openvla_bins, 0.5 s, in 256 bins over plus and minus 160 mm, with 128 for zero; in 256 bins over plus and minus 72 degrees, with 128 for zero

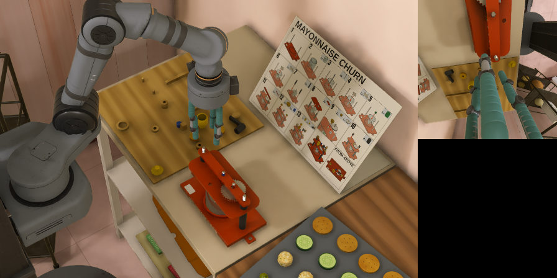R -2 -17 1649, -1 64 77, -34 72 -60, 50. Base. Camera 2265, 0 -64 -77

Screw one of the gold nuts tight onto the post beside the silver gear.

109 105 194 128 88 79 99 128 128 128
